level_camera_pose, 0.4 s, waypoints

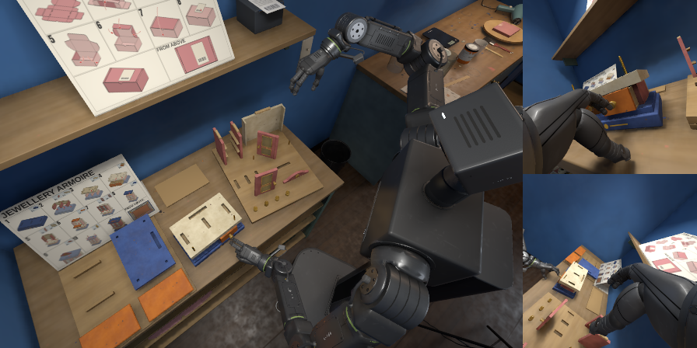R 152 536 645, -18 98 -11, -85 -21 -48, 66, tips 12 0 105, 20 79 105, 6 79 105, -8 34 56, -18 33 50. L -45 1026 304, -47 70 54, 78 61 -13, 66, tips 13 0 105, 20 -78 105, 5 -78 105, -8 -34 55, -18 -33 50. Base. Camera 1069, 3 85 53, 100 -4 0
R538634411482598489415479452066t500500500i500500500m500500500r500500500l500500500 L489756326453570554578561487066t500500500i500500500m500500500r500500500l500500500 B500500500

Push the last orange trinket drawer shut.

L483756332453570554578561487066t500501499r500500499
